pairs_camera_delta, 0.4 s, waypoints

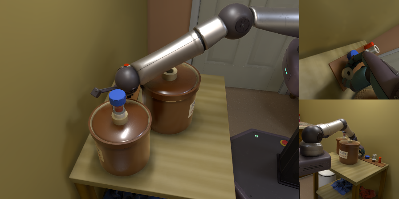R -101 20 922, 8 72 69, -34 -63 70, 29, tips 15 24 124, 24 68 126, 6 69 125, -10 40 63, -21 39 57. Base. Camera 670, 0 -74 -68

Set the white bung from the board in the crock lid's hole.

position x=+0 y=-9 z=-9 rotation rx=+0.0 ry=-0.3 rz=-0.4 grip=-15 thumb thumb_x=+1 thumb_y=+15 thumb_z=-4 index index_x=-1 index_y=-9 index_z=-3 middle middle_x=+0 middle_y=-8 middle_z=-3 ring ring_x=+0 ring_y=+0 ring_z=-5 little little_x=+0 little_y=+1 little_z=-4
